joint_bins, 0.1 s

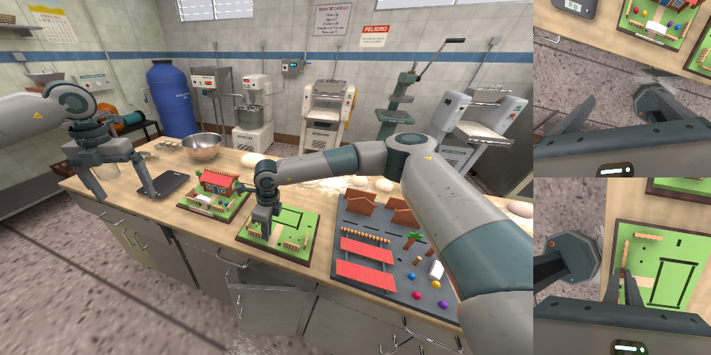R joints 95 22 -104 107 -90 77 22, 547 -43 57, 0 0 -100, 89 -45 0, 11. L joints 105 57 -87 102 -79 103 -133, 575 366 252, 0 0 -100, 0 -100 0, 128. Torso joints 751. Base. Camera 144 -6 593, 81 -7 -58, -9 -100 0

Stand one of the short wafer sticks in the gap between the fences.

128 128 128 128 128 128 128 42 128 128 128 128 128 128 128 255 128 128 128 128
